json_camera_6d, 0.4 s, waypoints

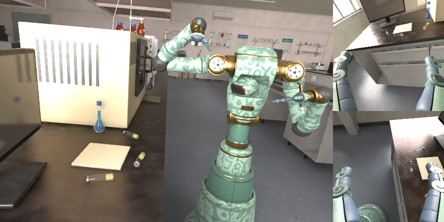R 113 -239 812, -14 74 -66, -99 -15 5, 83, tips 0 -49 96, 0 49 97. L 429 -40 789, -96 13 -23, -22 7 97, 83, tips 0 50 96, 0 -49 97. Camera 391, 8 -96 -28
{"right": {"position": [0.113, -0.239, 0.812], "rotation": [0.058, -0.661, -0.748, -0.988, -0.147, 0.053], "gripper": 0.083, "thumb": [0.000, -0.049, 0.096], "index": [0.000, 0.049, 0.097]}, "left": {"position": [0.429, -0.040, 0.789], "rotation": [-0.146, -0.989, 0.038, -0.221, 0.069, 0.973], "gripper": 0.083, "thumb": [0.000, 0.050, 0.096], "index": [0.000, -0.049, 0.097]}}

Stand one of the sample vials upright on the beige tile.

{"right": {"position": [0.112, -0.230, 0.815], "rotation": [0.058, -0.661, -0.748, -0.988, -0.147, 0.053], "gripper": 0.083, "thumb": [0.000, -0.049, 0.096], "index": [0.000, 0.049, 0.097]}, "left": {"position": [0.427, -0.030, 0.791], "rotation": [-0.146, -0.989, 0.038, -0.221, 0.069, 0.973], "gripper": 0.083, "thumb": [0.000, 0.050, 0.096], "index": [0.000, -0.049, 0.097]}}
